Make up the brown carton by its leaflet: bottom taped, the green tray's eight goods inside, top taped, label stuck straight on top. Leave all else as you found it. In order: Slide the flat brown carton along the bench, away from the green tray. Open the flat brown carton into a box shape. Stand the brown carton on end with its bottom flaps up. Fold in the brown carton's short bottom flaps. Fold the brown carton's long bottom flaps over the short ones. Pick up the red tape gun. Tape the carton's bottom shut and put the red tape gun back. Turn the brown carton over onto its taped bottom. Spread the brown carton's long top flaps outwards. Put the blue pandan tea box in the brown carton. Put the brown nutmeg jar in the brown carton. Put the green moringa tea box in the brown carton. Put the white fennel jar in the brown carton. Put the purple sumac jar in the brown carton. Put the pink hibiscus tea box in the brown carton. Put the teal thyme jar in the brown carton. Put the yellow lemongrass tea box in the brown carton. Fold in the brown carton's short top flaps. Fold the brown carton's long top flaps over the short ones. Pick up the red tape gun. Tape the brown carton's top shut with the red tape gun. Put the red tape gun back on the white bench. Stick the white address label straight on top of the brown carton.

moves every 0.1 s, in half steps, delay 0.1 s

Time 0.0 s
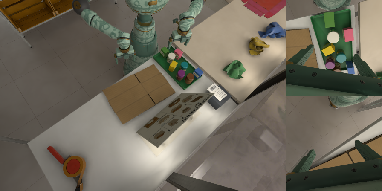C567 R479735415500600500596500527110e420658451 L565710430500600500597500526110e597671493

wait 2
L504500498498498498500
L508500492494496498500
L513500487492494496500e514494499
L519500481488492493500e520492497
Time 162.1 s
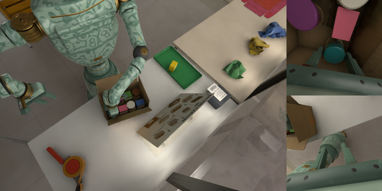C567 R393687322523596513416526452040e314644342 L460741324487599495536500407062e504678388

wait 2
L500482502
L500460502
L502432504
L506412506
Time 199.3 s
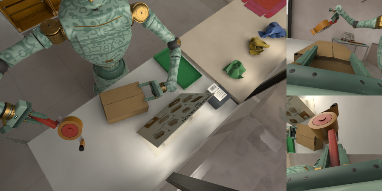C567 R393686298556583502437543435022e330668357 L505725350408482466466500594090e562712437

R526450538534496504500 L500514502
R526452536534498504500
R526456532536498504500
R526460530536496504500
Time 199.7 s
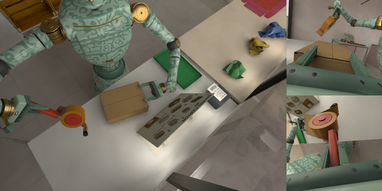C567 R398676306550583525435555447022e337662351 L505726350408480466466500594090e561713437

R528466528536496504500
R530470528536496504500
R530474528536498506500e531468486
R534478528534498506500e531468486
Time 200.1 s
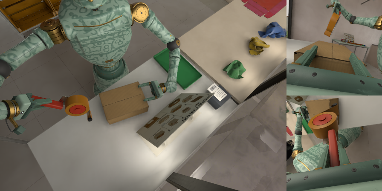C567 R404669314543575551432564464022e347654345 L505726350408480466466500594090e561713437

R542482529532498506500e531482488
R566486532522498505500e533492486
R588488535512498505500e539508480
R598490538506500502500e543516477
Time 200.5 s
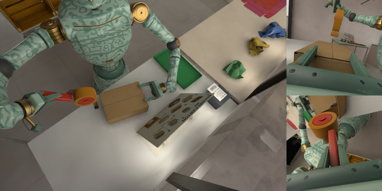C567 R418666321538568563428564473022e355652341 L505726350408480466466500594090e561713437

R602494536502500502500
R600492536500500502500
R602492536500500502500
R602492536500500502500
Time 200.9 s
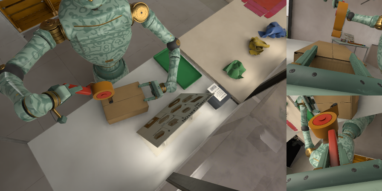C567 R440665329535569563426562473022e367654336 L505726350408480466466500594090e561713437

R602494536500498502500
R602494536498498504500
R602494536498500506500
R602494534498500506500
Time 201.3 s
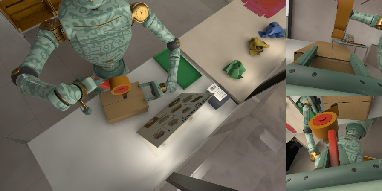C567 R462665338531573562423557472022e385653334 L505726350408480466466500594090e561713437

R602496534498500504500
R600500534498500506500
R594504532498500506500
R583514527498502504500
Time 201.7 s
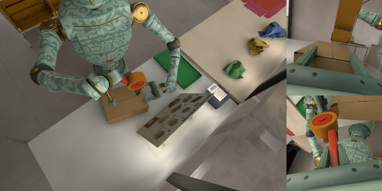C567 R483665345526576560419551470022e405649337 L505726350408480466466500594090e561713437

R569524522498502502500
R551526515500500502500
R535520510500500502500
R518510503
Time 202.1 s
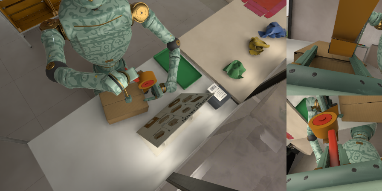C567 R495670350523577559417548470022e416650340 L505726350408480466466500594090e561713437

R506502500
R500498498
hold
hold
R500498498502500496500
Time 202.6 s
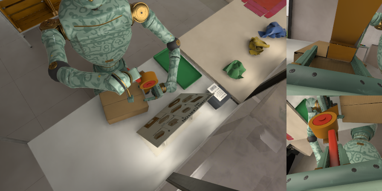C567 R495671350523578559417548470022e417650340 L505726350408480466466500594090e561713437

R504502500502500498500
R512508501500500502500
R522516503498500504500
R528522504498500506500
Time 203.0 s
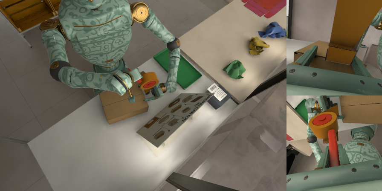C567 R498673350522579558416546470022e420651342 L505726350408480466466500594090e561713437

R526522504498500508500
R524522503498500508500
R522522503498500506500
R518522503498500506500
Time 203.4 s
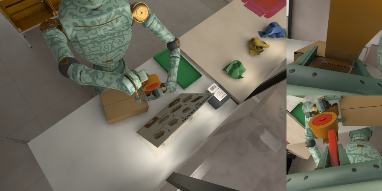C567 R503679351516581556413539469022e428650346 L505726350408480466466500594090e561713437

R514520503498500508500
R514520503498500508500
R512516503495500510500
R506508502495500514500
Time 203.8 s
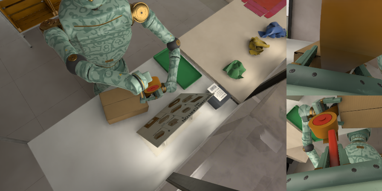C567 R505683352511583554411532468022e433651350 L505726350408480466466500594090e561713437

R504500500497500510500
hold
R498498498498500502500
hold
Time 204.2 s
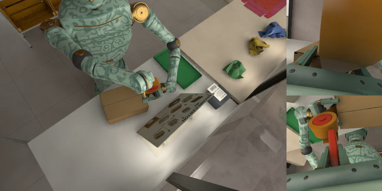C567 R506684352506585552410527467022e439649355 L505726350408480466466500594090e561713437

hold
R492490498500500500500
R486482495502500498500
R478476495502502496500
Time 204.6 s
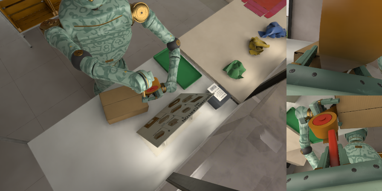C567 R505682352507585553410528467022e437649353 L505726350408480466466500594090e561713437

R476476495502502496500
R472476492502500494500
R470478492502500494500
R469480490502500494500
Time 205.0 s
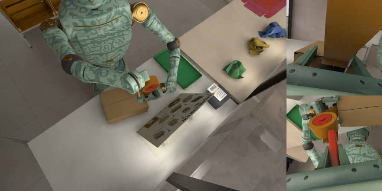C567 R501678350514582555413536468022e427649346 L505726350408480466465500594090e561713437

R471484490504500494500
R473488490502500496500
R474492492502500498500
R476496493502500498500
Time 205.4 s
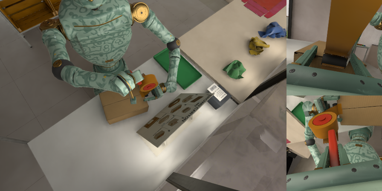C567 R496675349520580557415543469022e421650342 L505726350408480466465500594090e561713437

R476496493502500496500
R476498493502500496500
R476498493502500496500
R477498491502500496500
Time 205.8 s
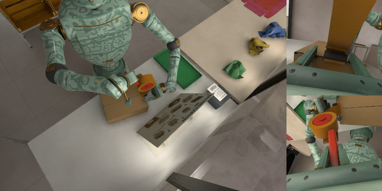C567 R492674347524577559418549470022e414652339 L505726350408480466465500594090e561713437

R475500490502500496500
R473504490502500496500
R471504490502500494500
R465508486502500492500
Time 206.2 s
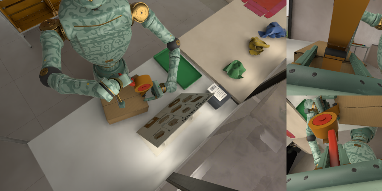C567 R486675345528575560420553471022e407655336 L505726350408480466465500594090e561713437

R457510483505500490500
R453512483505500488500
R453514483503498490500
R453514483504498492500
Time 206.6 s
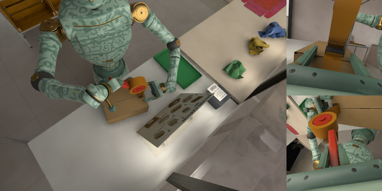C567 R476677341535569563426562473022e392662333 L505726350408480466465500594090e561713437

R453514483505500490500
R449514481503500490500
R445514481502500492500e448526503
R443514479502500492500
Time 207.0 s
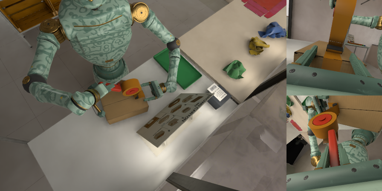C567 R466680338541564565432569475022e383667333 L505726350408480466465500594090e561713437

R443514479502500492500
R441514479502500492500
R441514479502498494500
R441516479502498492500
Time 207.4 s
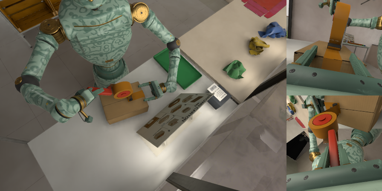C567 R451683332546558567439576477022e369672335 L505726350408480466465500594090e561713437

R441516479502500492500
R439514476502502494500
R439510476502500498500
R439508478500500498500
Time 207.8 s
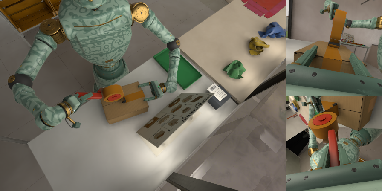C567 R440686328550553568444580480022e361674337 L505726350408480466465500594090e561713437

R439508476500500500500
R437508476500500500500
R439508476500502500500
R439506476500502500500
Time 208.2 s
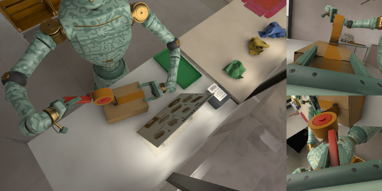C567 R426687323552550569446582480022e354673340 L505726350408480466465500594090e561713437

R439506476500500500500
R443506479500500500500
R447504481
R455498481
